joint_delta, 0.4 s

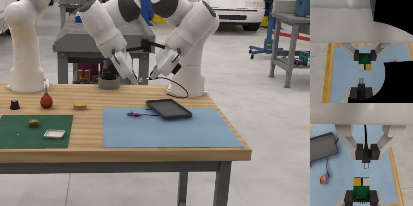R joints 82 37 -49 106 78 51 -100, 560 109 1051, 0 55 -84, 100 0 0, 24. L joints 42 10 -31 130 58 51 60, 567 175 1069, -1 -60 -80, -100 1 1, 11. Camera 1999 95 1425, -95 6 -30, 5 100 4

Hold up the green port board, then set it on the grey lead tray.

R500500500500500500500476 L500515506488504513507489
